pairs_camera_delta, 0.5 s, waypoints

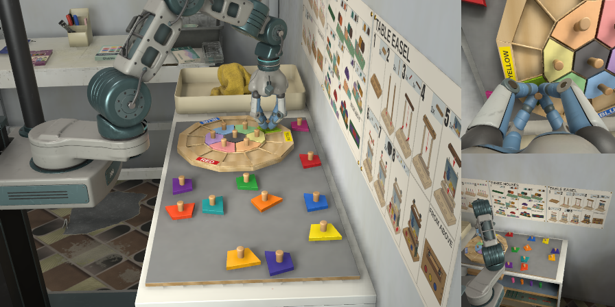R 104 -88 1485, 2 88 48, -68 -34 65, 7, tips 0 -13 156, 13 0 156, 0 13 157, -13 0 157. Base. Camera 655, -3 -89 -46

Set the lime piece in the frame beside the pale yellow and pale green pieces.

position x=+0 y=+0 z=+0 rotation rx=-0.3 ry=-0.2 rz=+0.3 grip=+11 thumb thumb_x=+0 thumb_y=-7 thumb_z=+0 index index_x=+7 index_y=+0 index_z=+0 middle middle_x=+0 middle_y=+7 middle_z=+0 ring ring_x=-7 ring_y=+0 ring_z=+0 | base forward=+0 left=+0 turn_left=+0.0
